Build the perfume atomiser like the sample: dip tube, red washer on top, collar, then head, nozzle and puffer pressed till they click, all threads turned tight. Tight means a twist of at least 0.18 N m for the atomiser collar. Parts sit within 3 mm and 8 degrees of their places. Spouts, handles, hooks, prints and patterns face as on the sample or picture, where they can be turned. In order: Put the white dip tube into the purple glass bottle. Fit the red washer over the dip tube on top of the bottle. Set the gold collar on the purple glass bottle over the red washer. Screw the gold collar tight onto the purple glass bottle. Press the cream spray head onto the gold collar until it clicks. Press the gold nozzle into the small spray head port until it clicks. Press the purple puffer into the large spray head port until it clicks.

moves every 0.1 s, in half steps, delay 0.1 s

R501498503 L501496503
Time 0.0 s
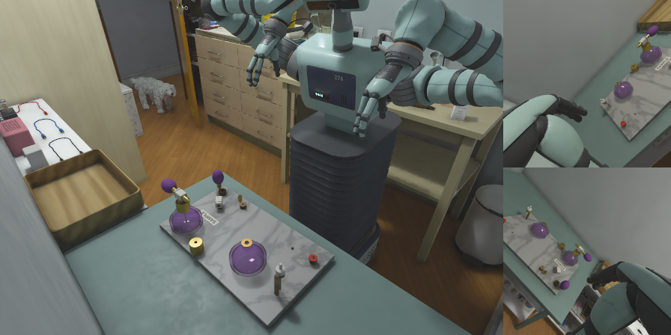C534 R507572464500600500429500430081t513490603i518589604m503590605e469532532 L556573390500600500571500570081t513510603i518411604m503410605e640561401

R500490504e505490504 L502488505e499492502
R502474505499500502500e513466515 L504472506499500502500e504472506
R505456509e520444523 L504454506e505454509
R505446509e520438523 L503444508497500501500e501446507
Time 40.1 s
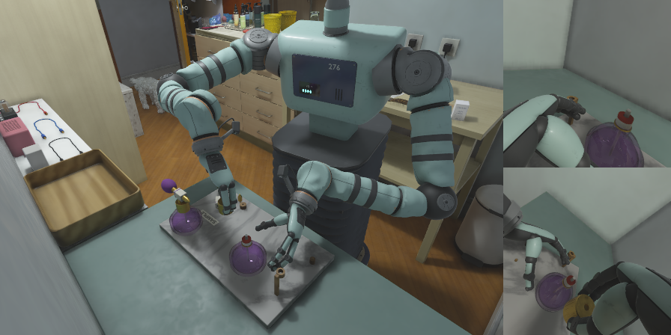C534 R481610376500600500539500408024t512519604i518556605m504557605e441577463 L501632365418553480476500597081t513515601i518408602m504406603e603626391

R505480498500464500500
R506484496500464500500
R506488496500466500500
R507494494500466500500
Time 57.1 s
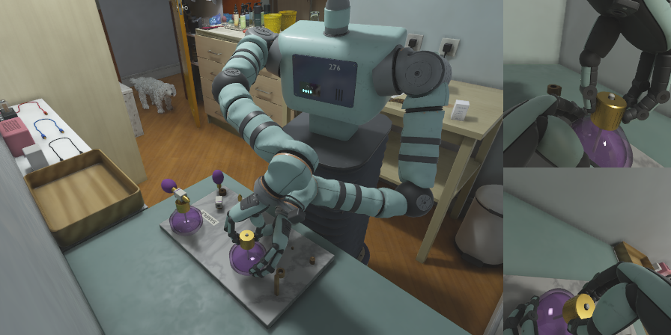C534 R491624363501600502400501506024t511518604i518556606m503555605e485566429 L493638362418553480476500597076t513511603i518423606m503422606e595631399

hold
R501496503
hold
R500496504
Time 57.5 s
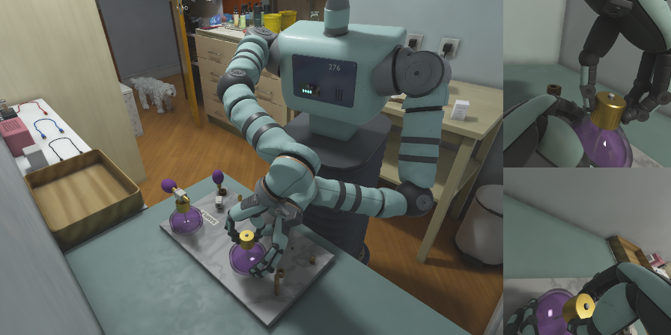C534 R491624363501600502401500510024t511518604i518556606m503555605e488566429 L493638362418553480476500597076t513510603i518423606m503421606e595631399

hold
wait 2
R500496504
Rt505520495i499485495
hold
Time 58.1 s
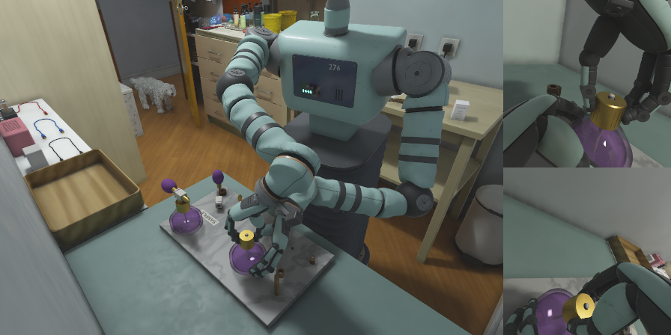C534 R491624364501600502401500510024t511518604i518556606m503555605e487566429 L493638363418553480476500597076t512510603i518423606m503421606e595631399

hold
Rt504519495 Lt500475504i498521499m502511500
R502496501500494500500t501509498i499493498m500497499
R503496499500488500500t499500500i500501500m500501500
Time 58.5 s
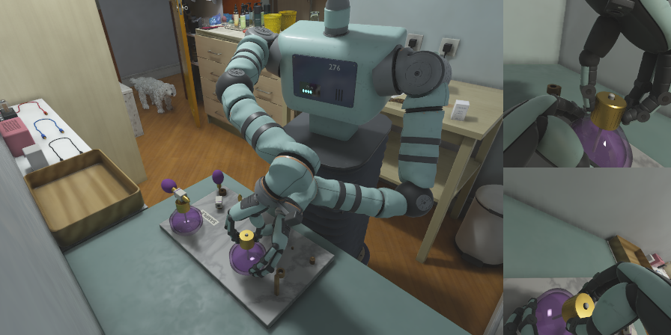C534 R491624364501600502401500510024t513518604i519556606m503554605e487566429 L493638363418553480476500597076t512510603i518423606m504421606e595631399

R502496501500486500500t500499500
R502496501500480500500t501498500i500501500m500501500
R501496503501450498500t501497500i500501500m500501500
R501498503501418498500t500496500i500502500m500502500
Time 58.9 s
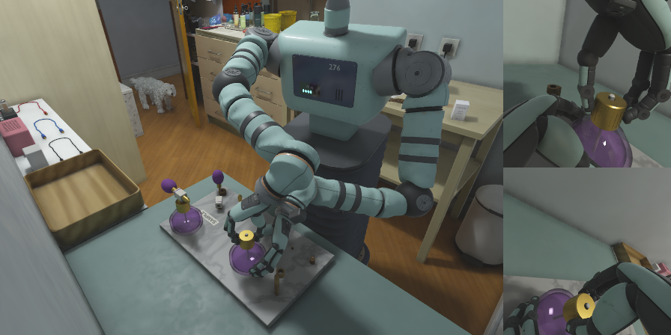C534 R491624363500600502400500499029t512517604i519558606m503557606e484566430 L493638363418553480476500597077t512511603i517423606m504421606e595631399

R498498504499402497500t500495500i500509499m501508499
R498496504499400497500t500498500i499507499m501509499
R498496504500402496500i499504499m501506499
R501498503500402496500m500501500
